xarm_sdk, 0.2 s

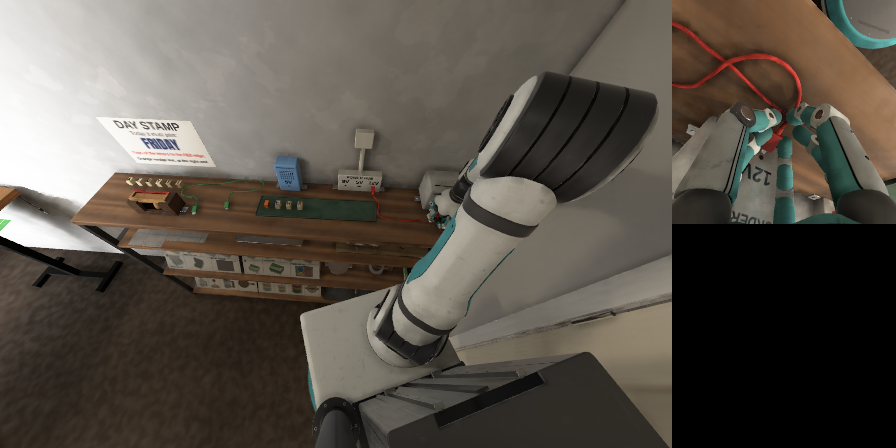R 370 -330 26, 15 -6 -99, 61 79 5, 23, tips 0 -18 146, 18 -6 147, 11 15 147, -12 18 148, -20 -8 148. Base. Camera 10 165 683, 55 -16 -82, -28 -96 0
arm.set_servo_cartesian([369.9, -329.8, 26.0, 177.3, 9.0, 141.6])
arm.set_gripper_position(123)
arm.move_thumb(0.0, -18.4, 146.4)
arm.move_index(17.5, -6.0, 146.6)
arm.move_middle(10.8, 14.6, 146.7)
arm.move_ring(-11.8, 18.1, 147.7)
arm.move_little(-20.2, -8.0, 147.9)
base.move(0.0, 0.0, 0.0)

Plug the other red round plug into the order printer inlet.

arm.set_servo_cartesian([373.9, -328.9, 29.3, 177.3, 9.1, 141.6])
arm.set_gripper_position(101)
arm.move_thumb(0.0, -18.3, 146.2)
arm.move_index(16.7, -5.6, 146.6)
arm.move_middle(11.1, 14.8, 146.4)
arm.move_ring(-12.9, 8.2, 144.1)
arm.move_little(-15.2, 1.0, 143.9)
base.move(0.2, 0.0, 0.0)
